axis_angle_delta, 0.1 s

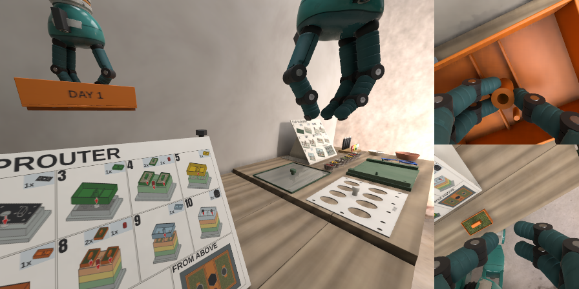R 406 -128 324, 0 -1 -100, 12 -99 1, 15, tips 0 -17 146, 12 15 146, -12 15 147. L 527 304 365, 12 4 -99, 16 -99 -2, 9, tips 0 13 145, 12 -14 146, -12 -14 146. Base. Camera 200 6 313, 98 5 -20, 5 -100 0

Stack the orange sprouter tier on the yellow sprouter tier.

right position: 0.1 -0.1 -0.1; rotation: 0.92 0.38 -0.01 0.1; gripper: 1.5; thumb: 0.0 0.0 0.1; index: 0.0 0.0 0.0; middle: 0.0 0.0 0.0
left position: 0.1 -0.2 0.0; rotation: 0.86 0.51 0.01 0.1; gripper: 0.0; thumb: 0.0 -2.3 -1.2; index: 0.0 2.1 -1.0; middle: 0.0 1.9 -0.8
base: -0.3 0.6 0.3
